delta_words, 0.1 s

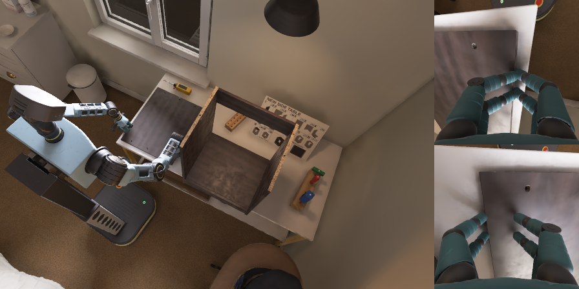R -140 1681 685, -14 99 7, -89 -15 43, 42, tips 18 -39 131, 19 19 130, -19 19 130, -19 -39 132. L -441 1688 826, 29 95 -14, -86 32 41, 0, tips 19 17 130, 19 9 119, -19 9 119, -19 17 130. Base. Camera 2448, 7 91 40, 100 -8 0

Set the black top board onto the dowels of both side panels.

R left 7 down 2 away 4 tipaway 1 tipleft 1 close 9t500512499i500505501m500505501r500513499 L right 13 up 2 near 5 tipnear 1 tipright 1 open 2t500495499i500483509m500483509r500491497 B496506500
